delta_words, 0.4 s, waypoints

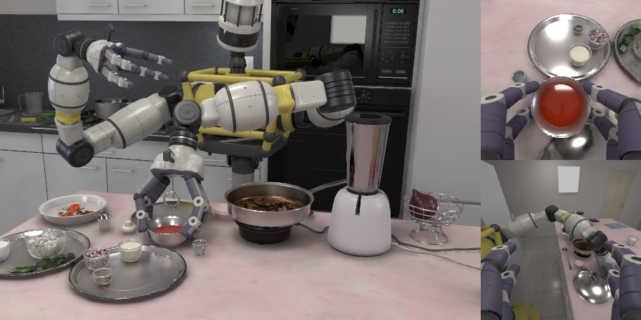R -313 175 1759, 90 28 -35, -36 0 -93, 202, tips 29 -117 235, 29 116 235, -29 116 235, -29 -116 235. L -196 558 1304, -12 84 -54, -97 2 25, 99, tips 30 62 234, 29 -63 235, -29 -59 234, -29 59 234. Camera 600, 0 27 96, 100 -1 0

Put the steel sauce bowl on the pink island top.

R right 0 L down 1 away 1 tipaway 0 close 2t500501500i500499500m500499500r500501500
